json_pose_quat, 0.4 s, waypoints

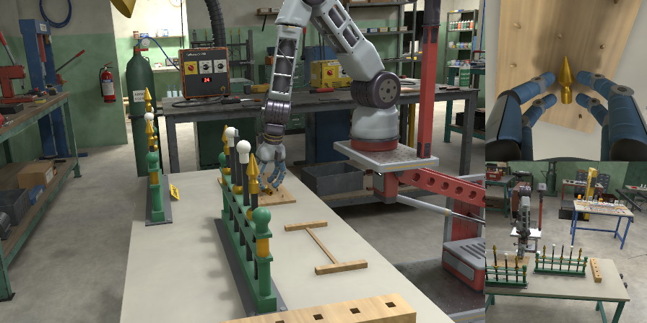R 689 36 49, 12 -20 -97, -97 -24 -7, 29, tips 18 -22 146, 18 22 146, -18 22 146, -18 -22 147. Base. Camera 1035 1384 505, -19 -95 -26, -98 21 -5
{"arm": {"position": [0.689, 0.036, 0.049], "rotation": [0.043, 0.780, -0.614, 0.110], "gripper": 0.029, "thumb": [0.018, -0.022, 0.146], "index": [0.018, 0.022, 0.146], "middle": [-0.018, 0.022, 0.146], "ring": [-0.018, -0.022, 0.147]}, "base": [0.000, 0.000, 0.000]}

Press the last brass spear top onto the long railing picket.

{"arm": {"position": [0.691, 0.033, 0.029], "rotation": [0.042, 0.780, -0.614, 0.110], "thumb": [0.018, -0.022, 0.147], "index": [0.018, 0.023, 0.146], "ring": [-0.018, -0.023, 0.147]}}
